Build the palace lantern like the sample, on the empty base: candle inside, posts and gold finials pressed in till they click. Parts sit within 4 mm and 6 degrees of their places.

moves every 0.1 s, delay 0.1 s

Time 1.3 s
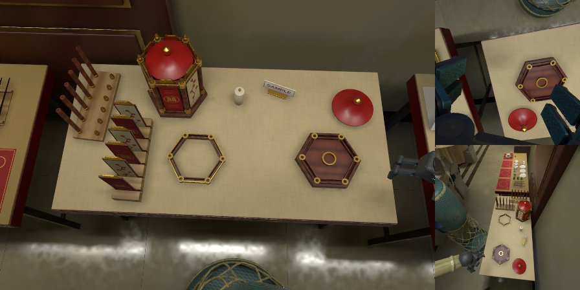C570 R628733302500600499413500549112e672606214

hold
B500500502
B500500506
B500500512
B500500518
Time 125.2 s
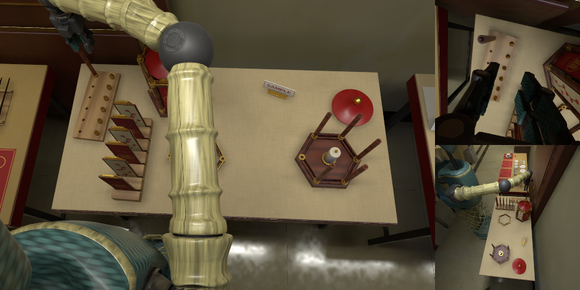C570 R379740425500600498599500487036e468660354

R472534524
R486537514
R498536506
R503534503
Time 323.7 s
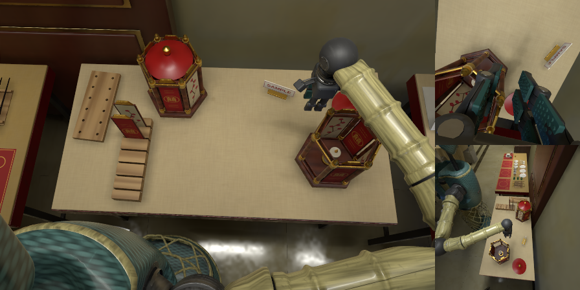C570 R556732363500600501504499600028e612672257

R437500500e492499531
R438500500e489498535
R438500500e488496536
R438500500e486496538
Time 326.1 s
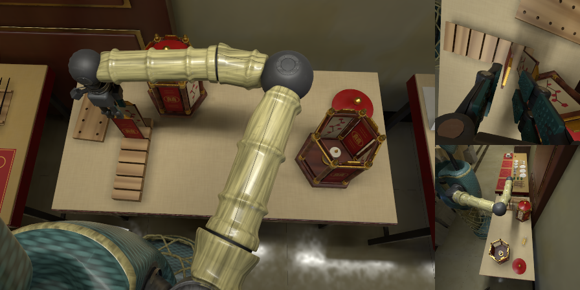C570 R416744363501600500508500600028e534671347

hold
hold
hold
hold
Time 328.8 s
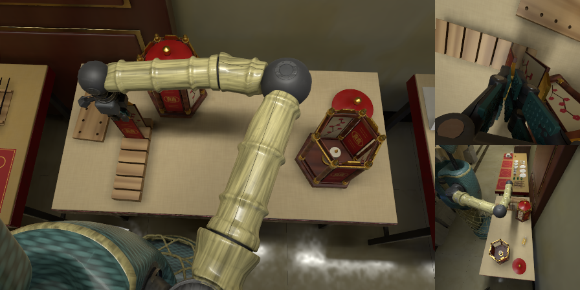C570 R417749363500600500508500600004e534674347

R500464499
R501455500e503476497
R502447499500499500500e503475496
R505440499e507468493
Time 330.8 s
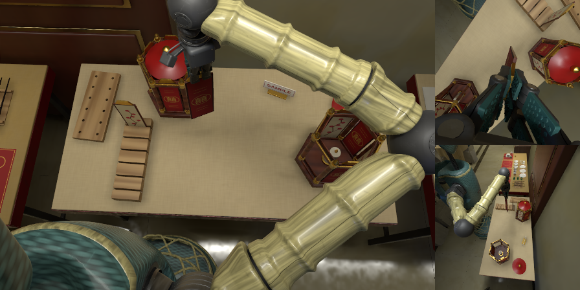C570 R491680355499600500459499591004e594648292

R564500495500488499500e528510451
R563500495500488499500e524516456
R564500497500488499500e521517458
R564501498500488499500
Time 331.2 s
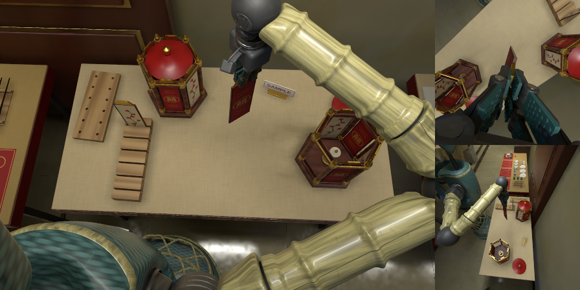C570 R519680353499600500443499582004e605654271

R564500498500487498500
R563500498500487498500
R563500501500488499500
R563502503500488499500e508514474
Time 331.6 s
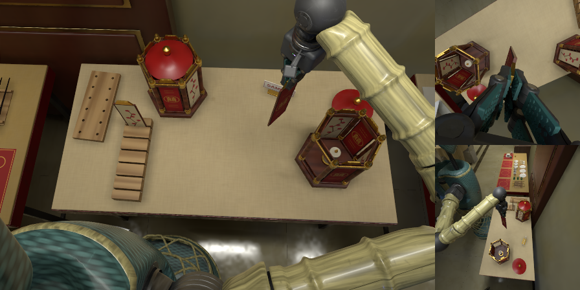C570 R547680352499600500428499570004e611659255

R563504504500488499500
R557510503500489499500
R546516502500491498500
R530520502500494498500
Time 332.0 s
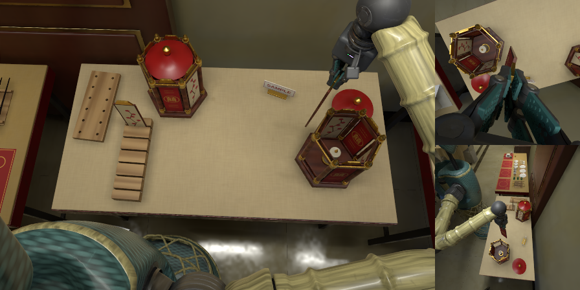C570 R575684354499600500417499555004e613664246

R513520502
R502514502
R499506501
R498501500
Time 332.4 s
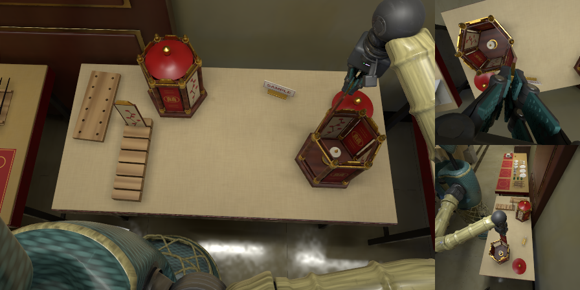C570 R579690354500600500416500553004e614666244

hold
hold
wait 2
R498499500
R497499501
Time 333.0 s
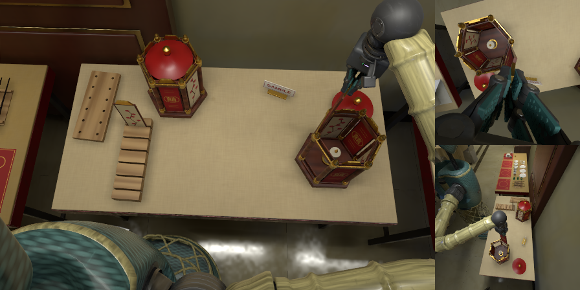C570 R578690354500600500416500554004e614666244

hold
hold
hold
R501499496
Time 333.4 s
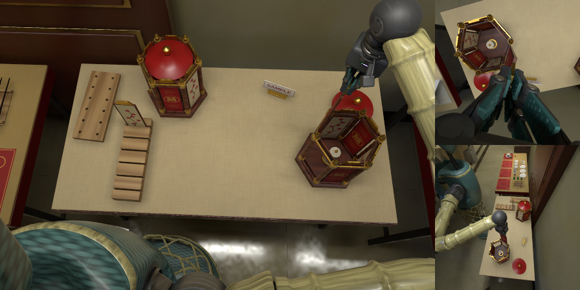C570 R578690354500600500416500554004e614666245

R503499494
hold
hold
hold
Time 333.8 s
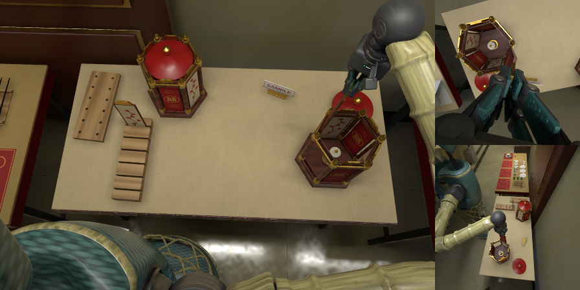C570 R579690353500600500416500554004e614666243

R499500500
R499501500
R498503500
R498504501
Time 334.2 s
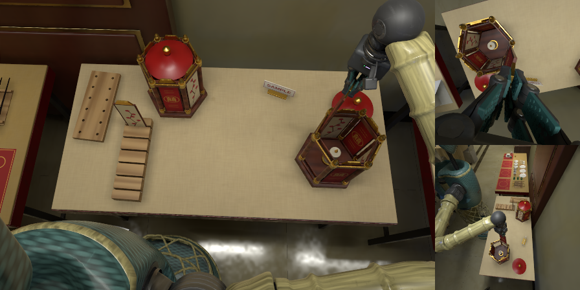C570 R579690353500600500416500554004e614666243

R498504502
R499504501
R499504500
R499504500
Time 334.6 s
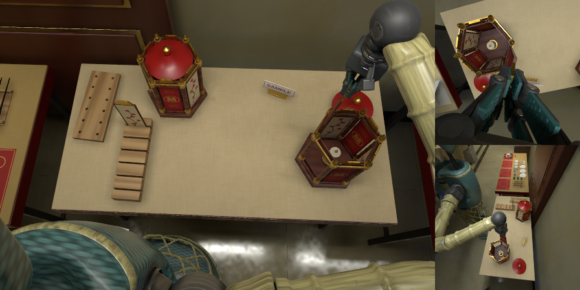C570 R579693353500600500416500554004e614666243

R499504500
R499504500
R499503500
R499502500
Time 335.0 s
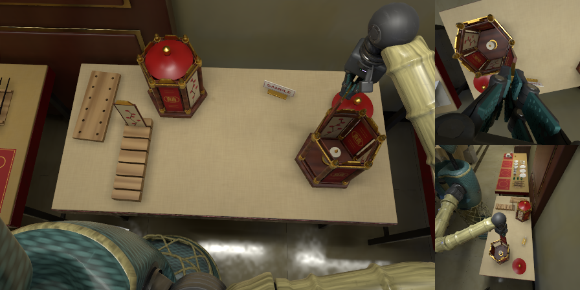C570 R579695353500600500416500554004e614667243

hold
hold
hold
R499511500
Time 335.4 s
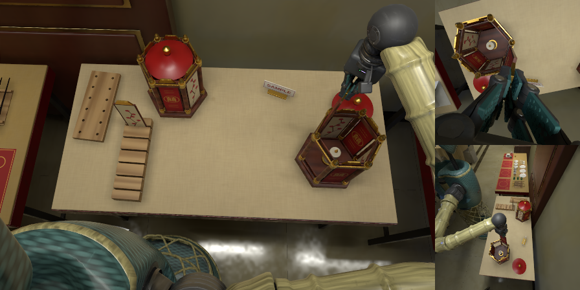C570 R579695354500600500416500554004e614667243

R499525500
R499540500
R499549500500499500500e502515493
R499554500
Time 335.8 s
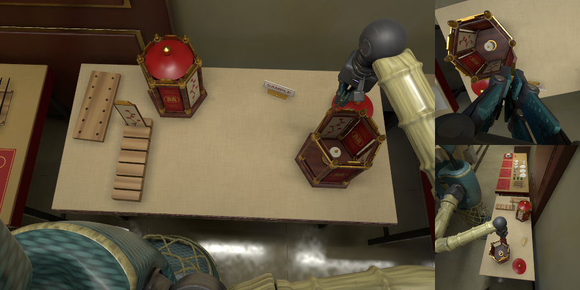C570 R579711354500600500415500553004e615671241

R499555500
R499554500
R499553499
R499545499
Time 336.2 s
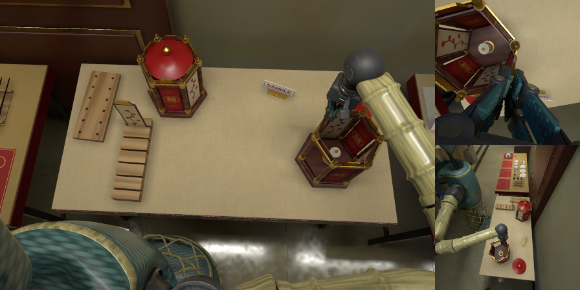C570 R579735354500600499415501553004e615676239

R499534500
R499523500
R499515499
R499510499
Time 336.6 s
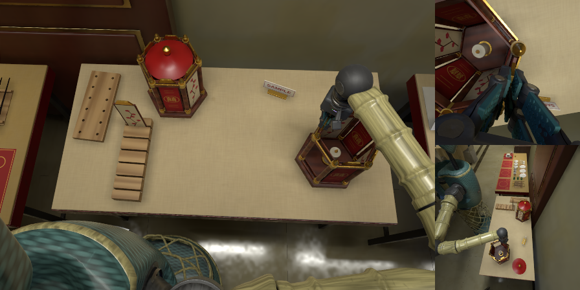C570 R579747354500600500415500553004e615678240

R499509499
hold
hold
R499502500
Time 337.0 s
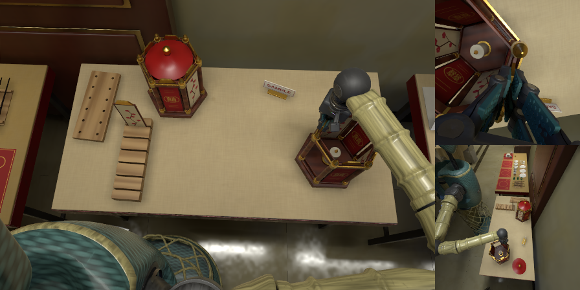C570 R579749354500600500415500553004e615678240

R499500500500500500500
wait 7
R499499500500500500522
hold
hold
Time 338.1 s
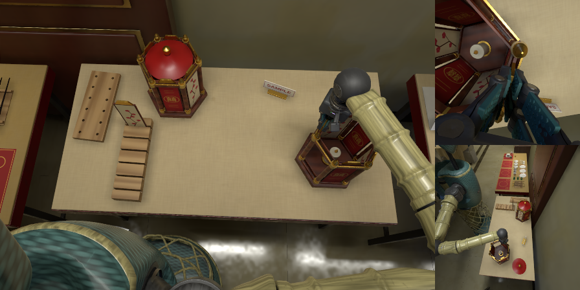C570 R579749354500600500415500553013e615678240

hold
hold
R499493500
R499483500
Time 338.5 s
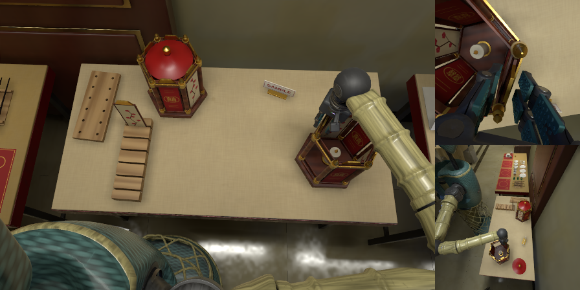C570 R579749354500600500415500553028e615678240

R493473501500501500500
R484467504500503500500
R469472511500506500500
R453487517499509500500
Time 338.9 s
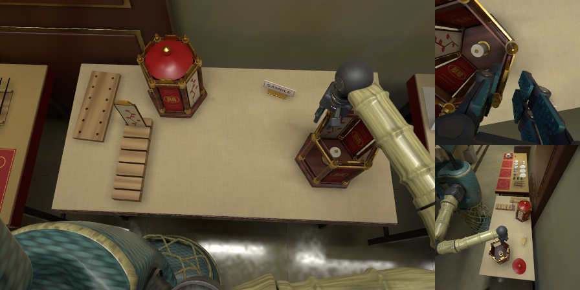C570 R572736356500600500418500557028e614675243

R442498520499511500500e493498542
R439501520500512500500e491500544
R440500517500512500500e490500543
R440499513500512500500e487497544
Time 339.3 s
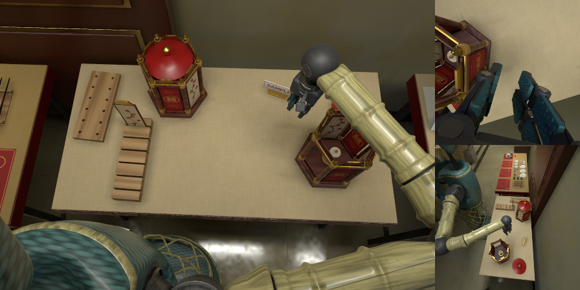C570 R547735364501600500429501571028e610674262

R439500512500512501500e485498544
R438500511500511501500e484498543
R438499509500511501500e482498543
R438500508500512500500e480499544
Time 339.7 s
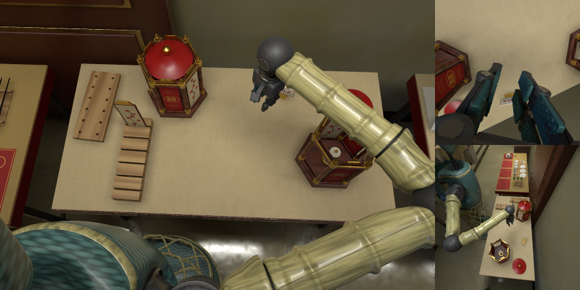C570 R520735368500600499443501582028e603673282

R438499507500512500500e477500545
R438499506501512501500
R437501505500512501500
R438500505500512501500e469499544
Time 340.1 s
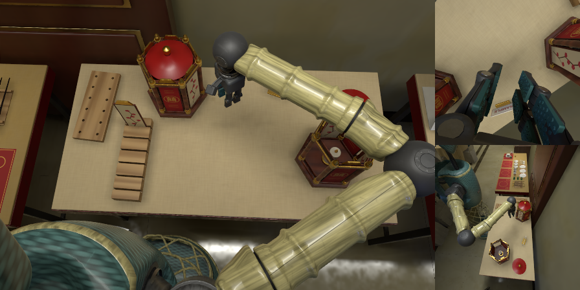C570 R497735371501600500456500590028e591672302

R438499505500512501500e466500543
R437500504500512501500e462498543
R438500503500512500500e461499541
R438499503501512500500e458500540
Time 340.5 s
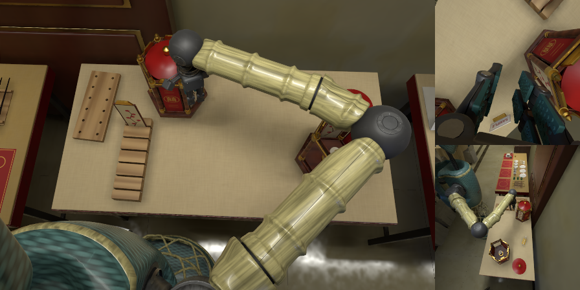C570 R470735373500600499473501596028e574671321

R438500503501511501500e457500537
R438501503500511501500e453500536
R439501503500512501500e452501533
R438499503500512501500e450500531
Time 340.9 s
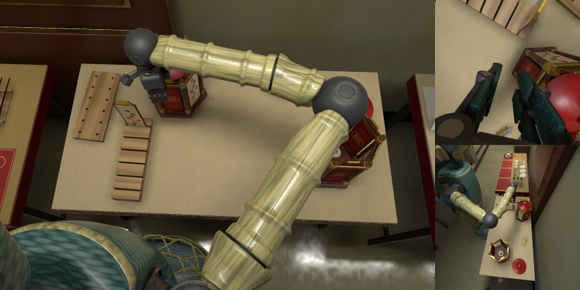C570 R440735374500600500493500600028e554671337

R442504502500511500500e452503527
R449511502501510500500
R465519501501507501500
R484521501
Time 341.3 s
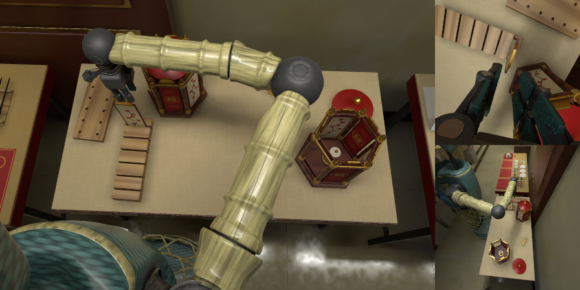C570 R420739375501600500507500600028e535673347

R497515501
R501506500
R500501500500500500500
hold
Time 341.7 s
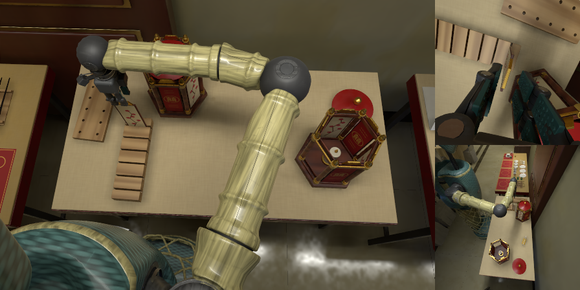C570 R417744375500600500508500600028e534675347

R500500500
hold
hold
R502500499
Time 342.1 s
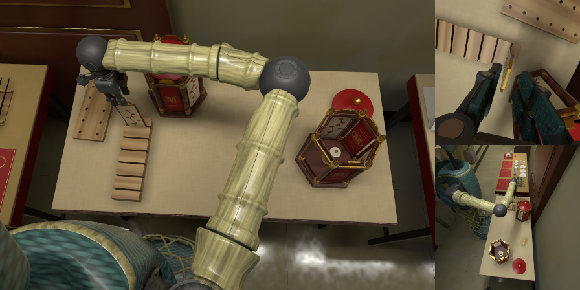C570 R418744375500600500508500600028e534675347

hold
hold
hold
R499509500500501500500
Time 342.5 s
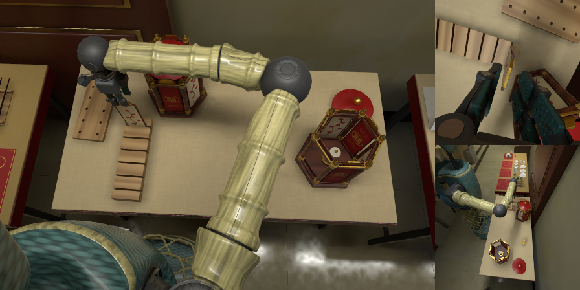C570 R418744375500600500508500600028e534675347

R499517500500502500500
R499520500
R499516500e500512500
R499510500
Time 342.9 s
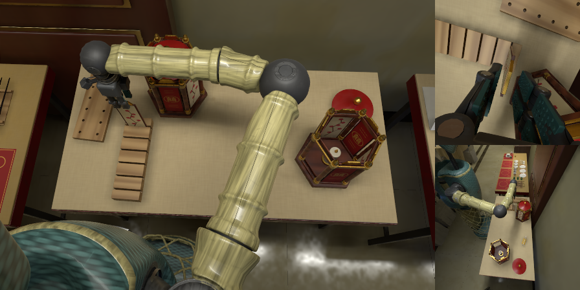C570 R418751375500600500510500600028e534679347

R500503500
hold
hold
hold
hold
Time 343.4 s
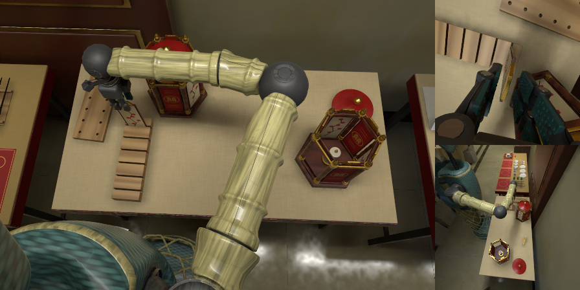C570 R418752375500600500510500600028e534680347

R499500500
R498500500
hold
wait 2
R500500500500500500472
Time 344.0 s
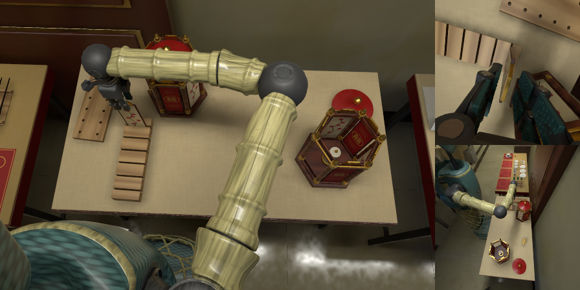C570 R417752375500600500510500600028e533680347

hold
hold
hold
hold
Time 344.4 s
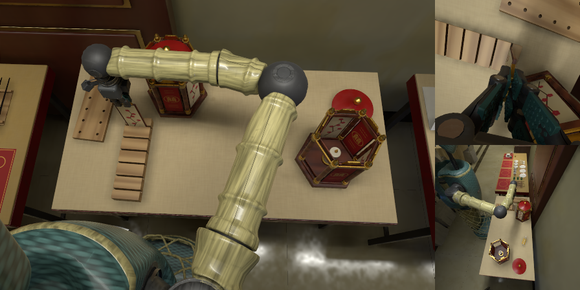C570 R417752375500600500510500600004e533680347

hold
R500493499
R500482499
R500470499
R500464499
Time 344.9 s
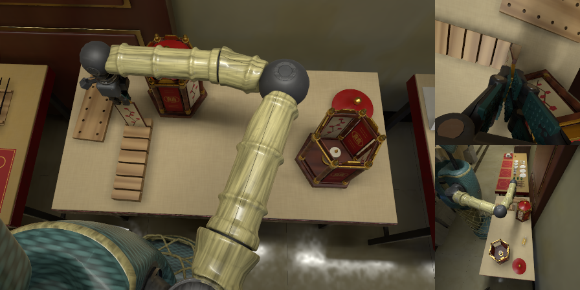C570 R417743375500600500510500600004e534676347

R501456500e503477498
R502447499500501500500e503474497
R505439498e505468495
R509438496500502500500e507467493
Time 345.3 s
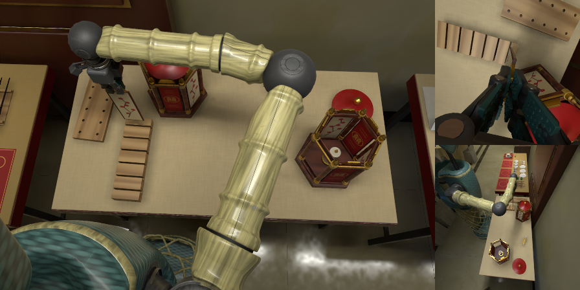C570 R419723375500600500511500599004e536664346

R514438494499503500500e512468490
R519440493499503499500e514469488
R527444490500505499500e520471484
R534450487500507500500
